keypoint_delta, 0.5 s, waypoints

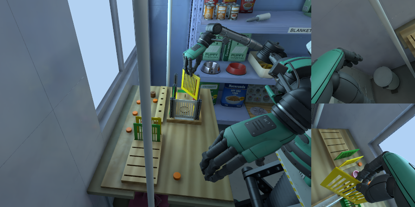R 165 418 827, -7 100 -3, -87 -7 -49, 0, tips 15 39 123, 24 51 125, 6 51 125, -10 42 56, -22 42 51. L 157 337 248, 0 100 0, 100 0 6, 96, tips 15 12 123, 21 -106 124, 4 -106 125, -13 -107 122, -28 -104 102. Base. Camera 754, -1 59 81, 100 1 0

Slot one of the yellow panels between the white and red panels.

R572523577503500497498500521t509550461i491471482m497473480r500500500l501499501 L500499500499501500499501500 B500500500
